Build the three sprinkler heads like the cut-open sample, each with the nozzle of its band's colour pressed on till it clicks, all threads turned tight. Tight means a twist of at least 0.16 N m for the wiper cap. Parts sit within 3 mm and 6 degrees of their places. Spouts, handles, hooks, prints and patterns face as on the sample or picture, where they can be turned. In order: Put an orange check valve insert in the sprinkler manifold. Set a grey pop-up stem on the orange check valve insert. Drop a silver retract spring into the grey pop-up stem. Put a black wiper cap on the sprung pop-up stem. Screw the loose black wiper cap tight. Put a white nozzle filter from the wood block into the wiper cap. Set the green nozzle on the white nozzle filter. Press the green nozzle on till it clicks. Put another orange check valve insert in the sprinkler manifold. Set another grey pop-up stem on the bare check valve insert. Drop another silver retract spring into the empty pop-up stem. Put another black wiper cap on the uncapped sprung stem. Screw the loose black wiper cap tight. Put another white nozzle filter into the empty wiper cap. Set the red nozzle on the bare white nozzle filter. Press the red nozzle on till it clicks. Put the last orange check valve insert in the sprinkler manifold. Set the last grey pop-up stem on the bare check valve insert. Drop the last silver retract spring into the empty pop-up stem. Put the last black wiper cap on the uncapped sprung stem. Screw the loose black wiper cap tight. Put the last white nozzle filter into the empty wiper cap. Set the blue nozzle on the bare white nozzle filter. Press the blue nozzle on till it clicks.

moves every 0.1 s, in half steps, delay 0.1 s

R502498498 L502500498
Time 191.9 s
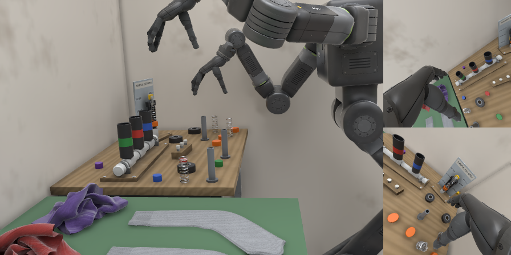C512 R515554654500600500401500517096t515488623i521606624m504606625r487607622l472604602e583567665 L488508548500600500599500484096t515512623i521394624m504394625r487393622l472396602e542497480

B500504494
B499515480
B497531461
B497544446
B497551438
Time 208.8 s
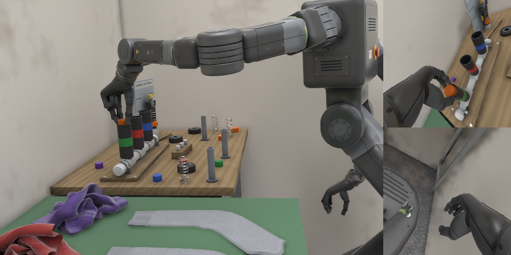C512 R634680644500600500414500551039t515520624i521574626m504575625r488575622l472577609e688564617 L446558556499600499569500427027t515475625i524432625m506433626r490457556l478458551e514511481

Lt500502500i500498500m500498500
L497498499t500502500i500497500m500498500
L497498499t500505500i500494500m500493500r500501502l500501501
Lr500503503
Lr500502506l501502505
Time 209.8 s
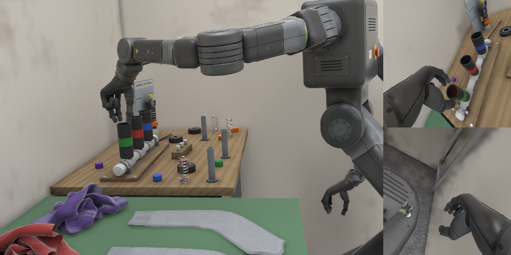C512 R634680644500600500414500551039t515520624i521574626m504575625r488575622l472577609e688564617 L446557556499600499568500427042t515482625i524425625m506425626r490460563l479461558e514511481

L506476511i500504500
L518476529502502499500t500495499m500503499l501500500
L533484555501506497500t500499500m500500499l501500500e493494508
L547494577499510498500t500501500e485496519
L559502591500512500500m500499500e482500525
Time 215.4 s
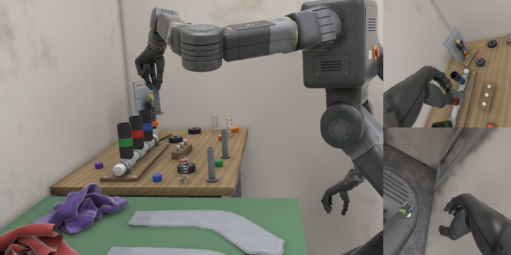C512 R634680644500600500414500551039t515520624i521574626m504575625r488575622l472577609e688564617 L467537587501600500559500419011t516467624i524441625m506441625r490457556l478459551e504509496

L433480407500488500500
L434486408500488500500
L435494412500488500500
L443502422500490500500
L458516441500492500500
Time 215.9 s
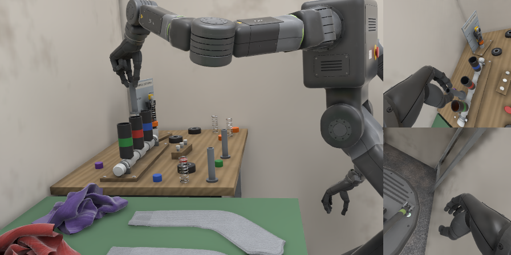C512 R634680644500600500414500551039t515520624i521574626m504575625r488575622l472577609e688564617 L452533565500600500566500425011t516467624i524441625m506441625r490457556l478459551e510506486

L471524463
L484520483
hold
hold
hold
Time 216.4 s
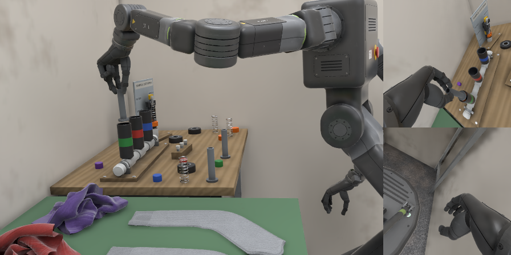C512 R634680644500600500414500551039t515520624i521574626m504575625r488575622l472577609e688564617 L446536556500600500569500428011t516467624i524441625m506441625r490457556l478459551e512507483

L499506498499500503500
L499512498497500504500
L500518500
L498524501
L496540502
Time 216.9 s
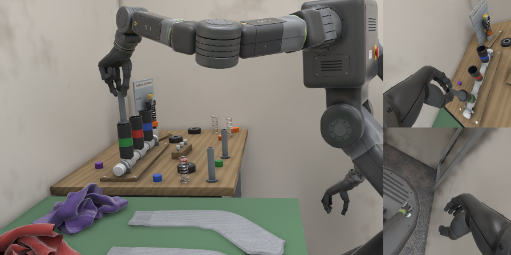C512 R634680644500600500414500551039t515520624i521574626m504575625r488575622l472577609e688564617 L447538556498600499569501428011t516467624i524441625m506441625r490457556l478459551e512507482

L496556500
L497570499
L496574497
L497566499
L496550500e507502492
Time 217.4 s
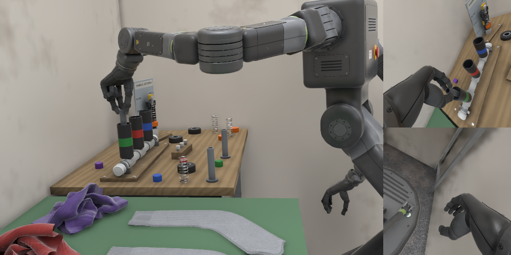C512 R634680644500600500414500551039t515520624i521574626m504575625r488575622l472577609e688564617 L446553556498600499569500428011t516467624i524441625m506441625r490457556l478459551e514510481

L496526500
hold
hold
Lt499493498i499503499m500504498
L497502499500502500500t500498500i500501500m500501500
L497502499500504500500t500501500i500499500m500499500
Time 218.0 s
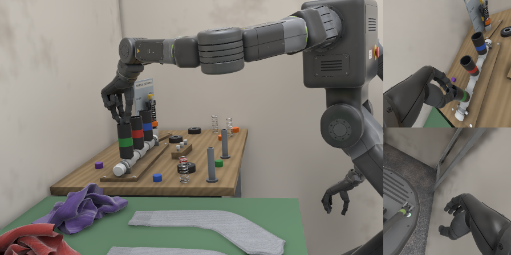C512 R634680644500600500414500551039t515520624i521574626m504575625r488575622l472577609e688564617 L446557556498600499569501428011t515467624i524441625m506441625r490457556l478459551e514511481

L497500499t500501500i500499500m500499500
Lt500502500i500498500m500498500
L497496499500498500500t500502500i500497500m500497500
L497490499t500505500i500494500m500494500r500501501l500501501
L497482499500496500500t500510500i500489500m500489500r500501502l501502503
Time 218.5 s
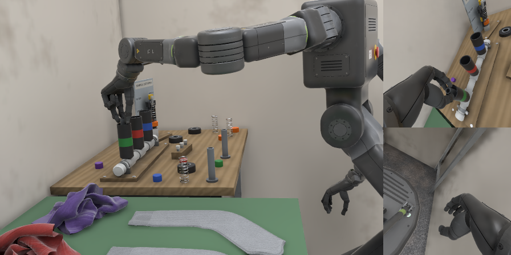C512 R634680644500600500414500551039t515520624i521574626m504575625r488575622l472577609e688564617 L446557556498600499568501427016t515470625i524438625m506438625r490457556l478459551e514511481

L496474500i500490500m500490500r500502506l500502505
L497466499502496499500i500493500r500501504
L503462496502486499500l500500502
L509464491500472500500r500502503l501500502
L520472483500464500500r500502503
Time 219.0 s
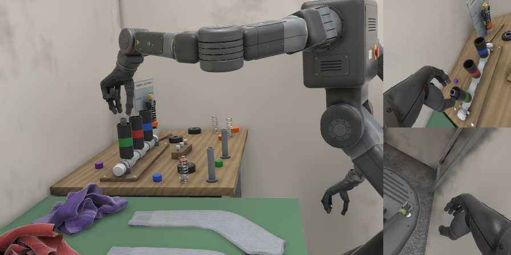C512 R634680644500600500414500551039t515520624i521574626m504575625r488575622l472577609e688564617 L447550556498600500571501430038t515479625i524427625m506426625r490459561l478461556e514509480

L529486478500462500500r500501503
L533498473502460499500l500500502
L535508472502460499500r500499501
L535512472501460497500r500499501l500500502
L533516473499460498500r500499501
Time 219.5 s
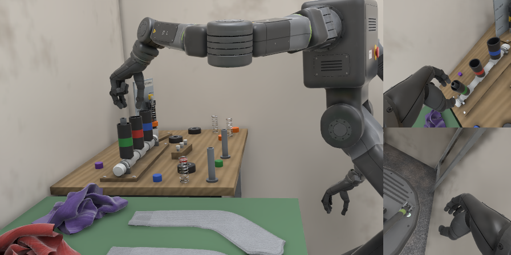C512 R634680644500600500414500551039t515520624i521574626m504575625r488575622l472577609e688564617 L454547551498600500590502456038t515480625i524426625m506426625r490461565l479461559e519507475

L533518476499460498500
L533520476500460500500r500500501
L533522476502460499500
L532524474501462497500
L532524474501462497500
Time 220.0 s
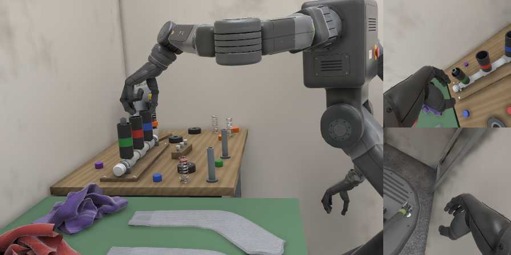C512 R634680644500600500414500551039t515520624i521574626m504575625r488575622l472577609e688564617 L463551545498600499599502489038t515480625i524426625m506426625r490460566l479461560e522506471

L532526474499460498500
L531526477500460500500
L531526477499460498500
L531526477499462498500
L529526478499460498500
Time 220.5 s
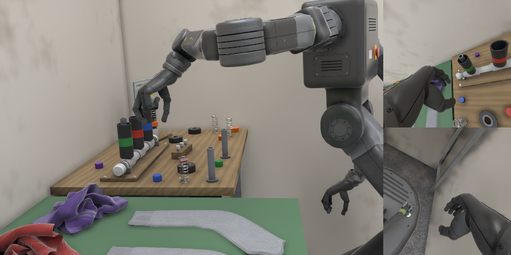C512 R634680644500600500414500551039t515520624i521574626m504575625r488575622l472577609e688564617 L471557539499600499598501522038t515480625i524426625m506426625r490460566l479461560e523507470

L529528478502460499500
L529528478502460499500
L528528476499462498500
L528530476499460498500
L527530479499460498500
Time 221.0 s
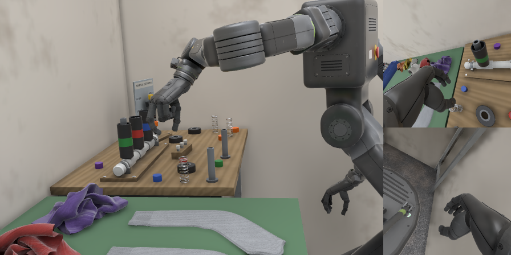C512 R634680644500600500414500551039t515520624i521574626m504575625r488575622l472577609e688564617 L479563533499600500585501553038t515480625i524426625m506426625r490460566l479461560e522509471

L529532478500460500500
L527532479500462500500e496502505
L527534479502460499500
L520534483501462497500
L518534486501466497500
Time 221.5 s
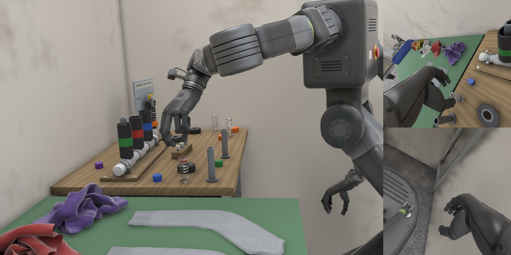C512 R634680644500600500414500551039t515520624i521574626m504575625r488575622l472577609e689564617 L487570528499600500563501578038t515480625i524426625m506426625r490460566l479461560e521511473

L507524492499478498500
L503510496
hold
hold
hold
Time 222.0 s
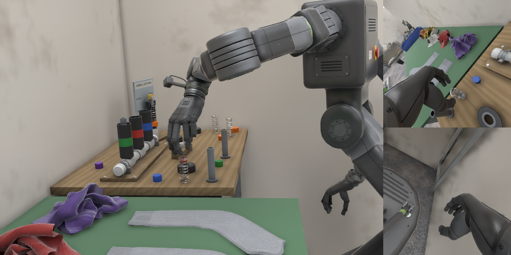C512 R634680644500600500414500551039t515520624i521574626m504575625r488575622l472577609e689564617 L489575526500600500549500587038t515480625i524426625m506426625r490460566l479461560e520513475

L495514498500498500500t500494500i500505500m501505500
L495528498500494500500
L497536499t500494500i500505500m500505500
L498530501500500500500t500495500i500505500m500505500
L497518499t500495500i500505500m500505500
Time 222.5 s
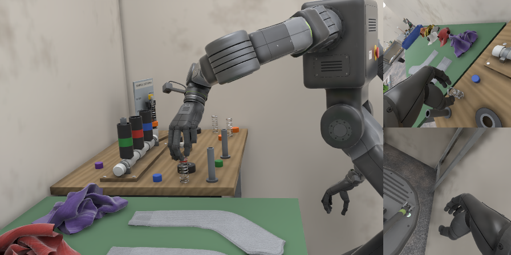C512 R634680644500600500414500551039t515520624i521574626m504575625r488575622l472577609e689564617 L489580526500600500547500588027t515474625i524432625m506432625r490460566l479461560e519515475

L497510499t500495500i500505500m500505500
L497504499502502499500t500498500i500505500m500505500
Li500501500m500501500
L497502499500502500500t500493498i499502499m500502499r500500499l500500499
L497500499500502500500t501487496i499504498m500504498r500500497l501500497
